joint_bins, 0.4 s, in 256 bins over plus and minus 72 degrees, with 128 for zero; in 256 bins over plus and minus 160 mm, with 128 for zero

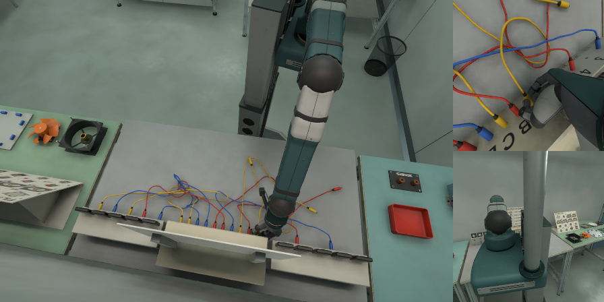R joints 82 77 67 16 -109, 116 -651 43, -50 -53 -69, 74 15 -65, 0, tips 19 35 105, 19 56 108, 7 45 63. Torso joints 867. Base. Camera 68 -780 943, -19 40 -90, 92 39 -1

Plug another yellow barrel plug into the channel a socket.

128 125 135 124 128 0 128 128 128 128 128 128 128 128 128 128 128 128 128
